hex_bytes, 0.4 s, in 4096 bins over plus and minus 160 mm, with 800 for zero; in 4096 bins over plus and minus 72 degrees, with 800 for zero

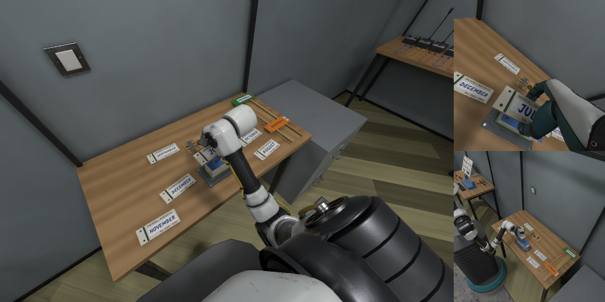R -36 506 432, 0 100 0, -63 0 78, 52, tips 15 12 124, 23 78 125, 7 78 124, -10 43 56, -22 42 51. Base. Head -34 49. Camera 661, 2 77 64, 100 -3 0

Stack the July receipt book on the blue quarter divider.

54281C80180183980F9E080080E800800800800800800800800800800800800800800800800800800
